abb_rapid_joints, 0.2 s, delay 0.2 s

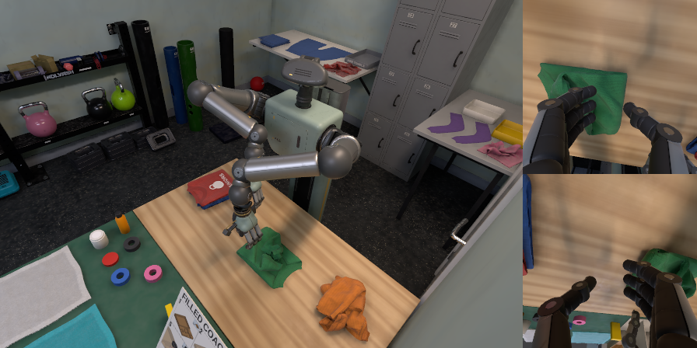R joints 118 9 -102 123 -70 3 98, 415 38 911, 26 9 -96, -29 96 1, 39, tips 0 -29 145, 23 28 146, 0 28 147, -23 28 146. L joints 122 23 -122 99 -72 27 -110, 530 157 909, -5 7 -100, -1 -100 -7, 40, tips 0 29 144, 23 -28 146, 0 -28 147, -23 -28 146. Torso joints 624. Base. Camera 994 647 1824, -55 -51 -66, -70 71 3
T_ROB_R: MoveAbsJ [117.7,8.5,-101.6,122.9,-70.3,3.0,98.0], vmax, fine, tool0;
T_ROB_R: g_MoveTo 39.2;
T_ROB_R: Set_thumb [0.0,-29.4,144.6];
T_ROB_R: Set_index [23.0,27.6,146.4];
T_ROB_R: Set_middle [0.0,27.6,146.6];
T_ROB_R: Set_ring [-23.0,27.5,146.5];
T_ROB_L: MoveAbsJ [121.7,23.1,-122.3,98.9,-72.2,27.3,-110.0], vmax, fine, tool0;
T_ROB_L: g_MoveTo 39.6;
T_ROB_L: Set_thumb [0.0,29.4,144.5];
T_ROB_L: Set_index [23.0,-28.1,146.5];
T_ROB_L: Set_middle [0.0,-27.9,146.7];
T_ROB_L: Set_ring [-23.0,-28.2,146.3];
Set_torso [624.0];
Set_base [0.0,0.0,0.0];

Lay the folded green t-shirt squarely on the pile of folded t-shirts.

T_ROB_R: MoveAbsJ [117.5,-1.7,-102.5,114.6,-68.4,2.8,110.2], vmax, fine, tool0;
T_ROB_R: g_MoveTo 39.6;
T_ROB_R: Set_thumb [0.0,-29.8,145.1];
T_ROB_R: Set_index [23.0,27.8,146.1];
T_ROB_R: Set_middle [0.0,27.7,146.3];
T_ROB_R: Set_ring [-23.0,27.8,146.2];
T_ROB_L: MoveAbsJ [120.0,20.1,-122.5,97.2,-72.2,26.6,-108.8], vmax, fine, tool0;
T_ROB_L: g_MoveTo 39.5;
T_ROB_L: Set_thumb [0.0,29.6,144.5];
T_ROB_L: Set_index [23.0,-28.8,146.7];
T_ROB_L: Set_middle [0.0,-27.8,146.2];
T_ROB_L: Set_ring [-23.0,-28.1,146.1];
Set_torso [625.0];
